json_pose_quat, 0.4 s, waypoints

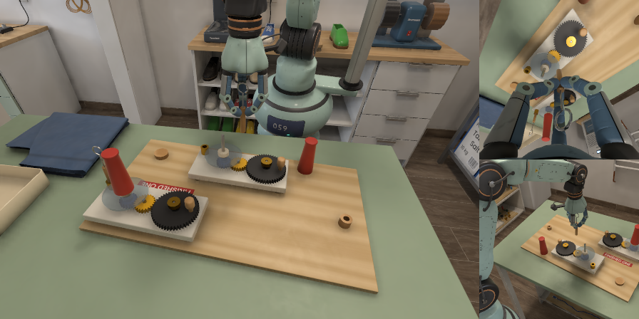R 444 -55 1038, 1 1 -100, 93 37 1, 5, tips 0 -8 145, 10 5 146, -11 6 146. Base. Camera 924 84 1318, -73 -22 -65, -30 95 1
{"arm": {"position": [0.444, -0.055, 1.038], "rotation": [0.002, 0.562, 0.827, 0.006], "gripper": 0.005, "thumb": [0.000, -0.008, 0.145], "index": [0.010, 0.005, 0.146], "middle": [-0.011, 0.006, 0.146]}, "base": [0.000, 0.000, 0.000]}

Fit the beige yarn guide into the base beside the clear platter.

{"arm": {"position": [0.419, -0.145, 1.015], "rotation": [0.003, 0.563, 0.827, 0.003], "gripper": 0.000, "thumb": [0.000, 0.006, 0.137], "index": [-0.010, -0.005, 0.133], "middle": [0.008, -0.004, 0.133]}}
